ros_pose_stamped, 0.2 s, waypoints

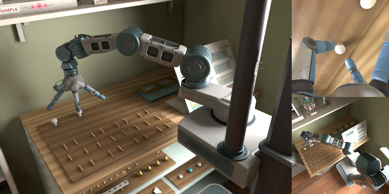R 635 374 65, -1 0 -100, 95 -30 -1, 41, tips 0 -30 157, 124 0 138, 0 30 157, -124 0 138. Base. Camera -375 694 645, 72 -51 -48, -59 -80 -4
pose: {position: {x: 0.6347, y: 0.3736, z: 0.0654}, orientation: {x: -0.807, y: -0.591, z: 0.004, w: 0.001}}
gripper: {position: 0.0410}
thumb: {thumb_x: 0.0000, thumb_y: -0.0302, thumb_z: 0.1572}
index: {index_x: 0.1237, index_y: 0.0000, index_z: 0.1382}
middle: {middle_x: 0.0000, middle_y: 0.0298, middle_z: 0.1573}
ring: {ring_x: -0.1238, ring_y: 0.0000, ring_z: 0.1384}
base: {forward: 0.0000, left: 0.0000, turn_left: 0.000}

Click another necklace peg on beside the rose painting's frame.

pose: {position: {x: 0.6347, y: 0.3740, z: 0.0639}, orientation: {x: -0.806, y: -0.591, z: 0.001, w: 0.001}}
thumb: {thumb_x: 0.0000, thumb_y: -0.0298, thumb_z: 0.1573}
index: {index_x: 0.1229, index_y: 0.0000, index_z: 0.1386}
middle: {middle_x: 0.0000, middle_y: 0.0298, middle_z: 0.1571}
ring: {ring_x: -0.1234, ring_y: 0.0000, ring_z: 0.1385}
